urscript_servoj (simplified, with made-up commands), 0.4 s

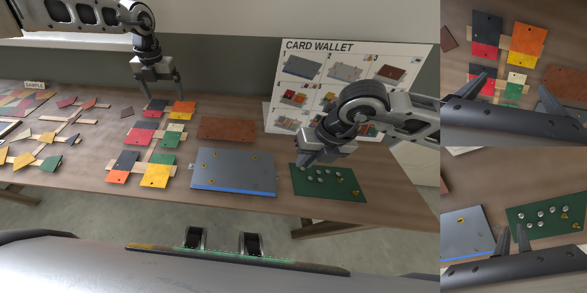R joints 72 60 -81 127 -101 90 -113, 345 -213 64, 1 0 -100, -1 -100 0, 15. L joints 110 36 -122 77 -69 75 33, 532 240 124, 0 0 -100, -1 -100 0, 106. Torso joints 330. Base. Head 5 54. Camera 113 7 433, 58 6 -81, 10 -100 0
right: servoj([1.2584, 1.0430, -1.4089, 2.2140, -1.7655, 1.5730, -1.9715])
right: rq_move(219)
left: servoj([1.9224, 0.6216, -2.1316, 1.3437, -1.1993, 1.3124, 0.5768])
left: rq_move(9)
set_torso([0.330])
set_base([0.000, 0.000, 0.0000])
set_head([0.0952, 0.9426])

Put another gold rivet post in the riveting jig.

right: servoj([1.2082, 1.3908, -1.3821, 2.2751, -1.7314, 1.4835, -2.2437])
set_base([0.000, 0.000, -0.0004])
set_head([0.0933, 0.9416])
